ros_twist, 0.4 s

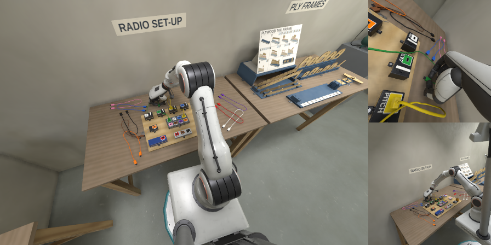R 728 162 0, 14 -3 -99, 20 98 0, 0, tips 24 52 153, 26 82 156, 9 62 96, -14 59 85, -31 58 77. Base. Camera 13 139 715, 57 -15 -81, -25 -97 0

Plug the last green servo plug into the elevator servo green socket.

twist: {linear: {x: -0.018, y: 0.001, z: 0.002}, angular: {x: 0.01, y: 0.03, z: -0.17}}
gripper: {position: 0.000}
thumb: {thumb_x: 0.001, thumb_y: 0.003, thumb_z: -0.001}
index: {index_x: 0.002, index_y: -0.005, index_z: -0.002}
middle: {middle_x: 0.000, middle_y: 0.003, middle_z: -0.014}
ring: {ring_x: 0.000, ring_y: 0.002, ring_z: -0.005}
little: {little_x: 0.000, little_y: 0.003, little_z: -0.007}
cmd_vel: {linear: {x: 0.000, y: 0.000}, angular: {z: 0.000}}
